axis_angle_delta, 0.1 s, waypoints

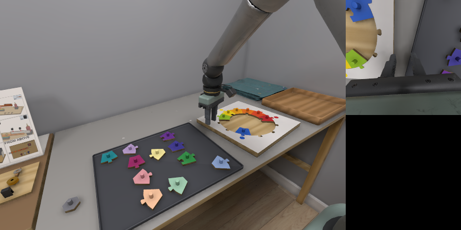R 560 -83 81, 0 0 -100, -26 97 0, 32. Base. Camera 95 323 437, 79 -39 -47, -47 -88 -7

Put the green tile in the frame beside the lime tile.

position: -0.6 1.8 0.1; rotation: -0.01 -0.01 -1.00 10.3
base: 0.0 -0.1 0.0
